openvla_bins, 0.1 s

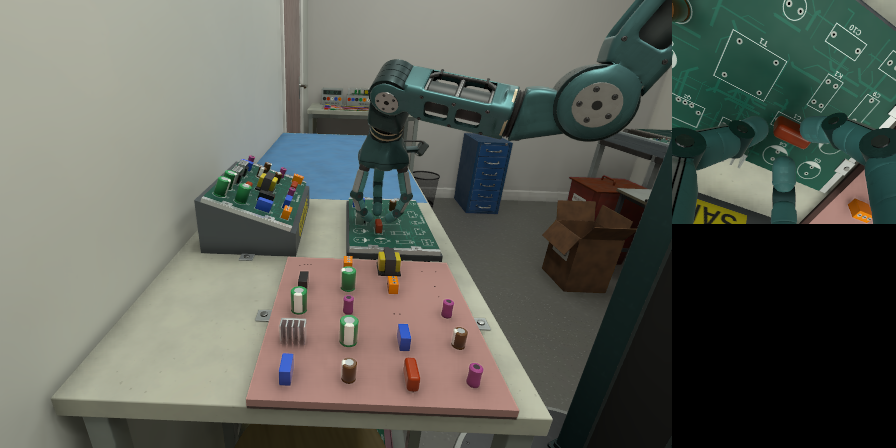R 83 -22 737, -4 93 37, -1 37 -93, 29, tips 0 -23 153, 20 11 152, -19 11 152. Base. Camera 1100, 3 -92 -40

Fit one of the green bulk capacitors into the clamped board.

124 126 113 130 131 129 49 128 128 128 128 128 128 128 128 128 128 128 128
